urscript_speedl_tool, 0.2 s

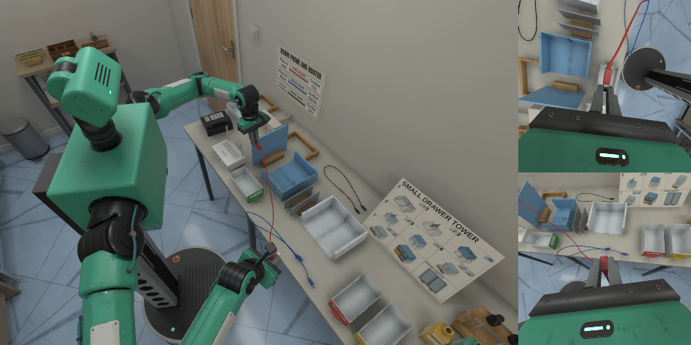R 31 821 329, 46 71 53, 75 0 -66, 13. L -33 816 835, 10 98 -14, -82 1 -57, 7. Base. Camera 1190, -1 77 63, 100 2 0

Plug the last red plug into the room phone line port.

speedl(in_tool([-0.002, 0.002, -0.001, 0.00, 0.00, 0.00]), a=5) # right
rq_move(255) # right
speedl(in_tool([0.003, 0.001, 0.000, 0.00, 0.00, 0.00]), a=5) # left
rq_move(255) # left
set_base([0.000, 0.006, 0.02])
